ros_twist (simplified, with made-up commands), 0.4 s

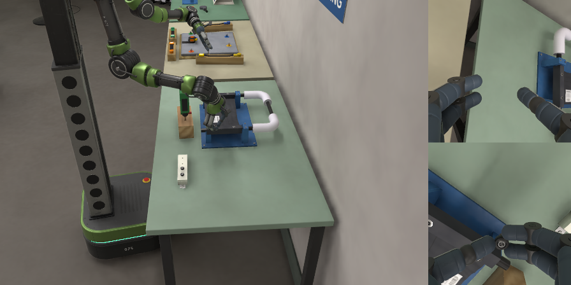R 479 -395 125, 1 1 -100, -84 -54 -1, 7, tips 0 -13 129, 12 11 130, -12 11 131. L 610 324 209, 38 -49 -79, -15 -87 47, 41, tips 0 30 145, 12 -29 146, -12 -29 146. Base. Camera 151 -1790 1049, 18 80 -57, 97 -23 -1

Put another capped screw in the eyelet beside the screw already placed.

right_twist: {linear: {x: 0.166, y: 0.091, z: 0.005}, angular: {x: -0.01, y: -0.01, z: 0.22}}
right_gripper: {position: 0.005}
right_thumb: {thumb_x: 0.000, thumb_y: 0.000, thumb_z: 0.000}
right_index: {index_x: 0.000, index_y: 0.000, index_z: 0.000}
right_middle: {middle_x: 0.000, middle_y: 0.000, middle_z: 0.000}
left_twist: {linear: {x: 0.000, y: 0.000, z: 0.000}, angular: {x: 0.00, y: 0.00, z: 0.00}}
left_gripper: {position: 0.042}
left_thumb: {thumb_x: 0.000, thumb_y: 0.000, thumb_z: 0.000}
left_index: {index_x: 0.000, index_y: 0.000, index_z: 0.000}
left_middle: {middle_x: 0.000, middle_y: 0.000, middle_z: 0.000}
cmd_vel: {linear: {x: 0.000, y: 0.000}, angular: {z: 0.000}}
